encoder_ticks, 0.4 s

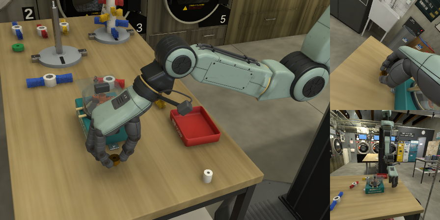R joints 6 18 92 2 -71 -3, 703 -33 46, 4 0 -100, 100 -4 4, 16, tips 19 37 148, 30 71 150, 8 73 150, -13 51 68. Torso joints 650. Camera 837 472 567, -35 -72 -59, -92 39 8
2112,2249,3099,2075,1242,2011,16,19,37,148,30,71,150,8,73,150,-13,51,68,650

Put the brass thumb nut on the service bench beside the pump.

2108,2240,3068,2069,1284,2019,1,20,46,146,30,67,149,8,66,147,-13,51,67,650
